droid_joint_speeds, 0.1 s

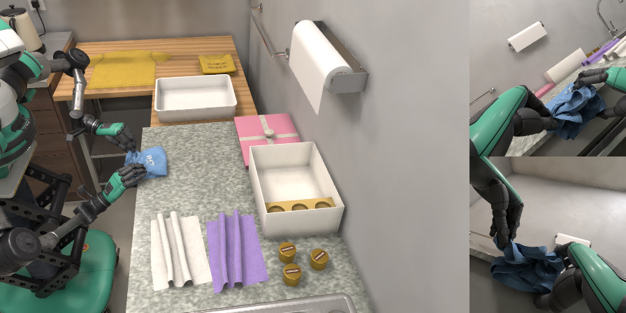R joints 45 47 -97 106 -95 -71 142, 449 -35 -4, 83 50 -22, 26 0 97, 57, tips 15 11 124, 21 82 125, 4 83 125, -12 83 121, -27 85 110. L joints 67 63 -101 143 -30 -63 98, 415 64 33, 57 -25 -78, -75 24 -62, 0, tips 18 -40 126, 16 -55 127, 3 -48 126, -12 -47 122, -28 -49 109. Torso joints 232. Base. Camera 655 -1043 890, 10 76 -64, 99 -13 0

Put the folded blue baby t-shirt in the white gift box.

[0.00, 0.00, 0.00, 0.00, 0.00, 0.00, 0.00, 0.61, 0.000, 0.018, 0.001, 0.000, -0.028, 0.000, 0.000, -0.027, 0.001, 0.000, -0.025, 0.000, 0.000, 0.000, 0.000, 0.00, 0.00, 0.00, 0.00, 0.00, 0.00, 0.00, 1.00, 0.000, 0.000, 0.000, 0.000, 0.000, 0.000, 0.000, 0.000, 0.000, 0.000, 0.000, 0.000, 0.000, 0.000, 0.000, 0.000, 0.000, 0.000, 0.00]
